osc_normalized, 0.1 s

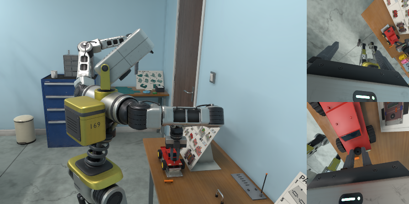R 375 -146 100, 0 0 -100, 74 -67 0, 22. L 421 313 518, 0 0 -100, 0 -100 0, 110. Base. Camera -478 -829 721, 67 69 -27, 72 -69 4

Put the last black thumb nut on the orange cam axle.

[0.003, 0.005, -0.014, 0.000, 0.000, 0.000, 1.00, 0.000, 0.000, 0.000, 0.000, 0.000, 0.000, -1.00, 0.000, 0.000, 0.000]
